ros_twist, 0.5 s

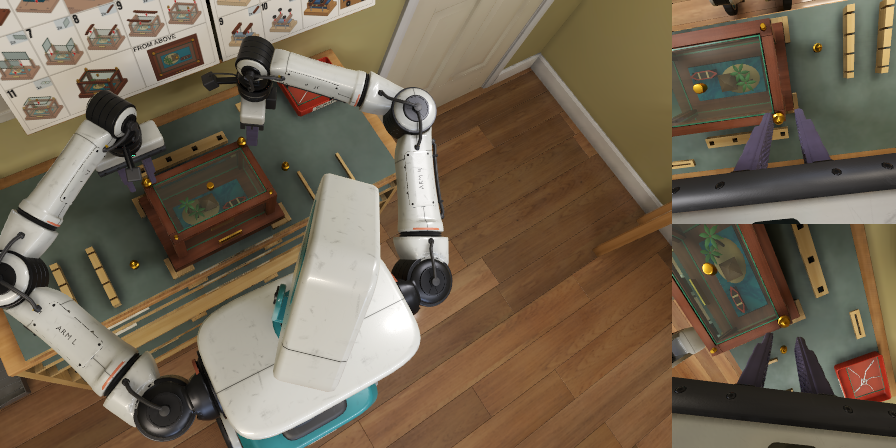R 525 -120 204, 0 0 -100, 89 -46 0, 34. L 506 143 203, 0 0 -100, -7 100 0, 34. Base. Camera -20 146 1237, 24 -30 -92, -45 -87 17

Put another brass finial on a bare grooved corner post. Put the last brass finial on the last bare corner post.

right_twist: {linear: {x: -0.055, y: -0.147, z: -0.063}, angular: {x: 0.00, y: 0.00, z: 1.94}}
right_gripper: {position: 0.034}
left_twist: {linear: {x: -0.091, y: 0.073, z: 0.008}, angular: {x: 0.00, y: 0.02, z: 2.02}}
left_gripper: {position: 0.034}
cmd_vel: {linear: {x: 0.000, y: 0.000}, angular: {z: 0.000}}
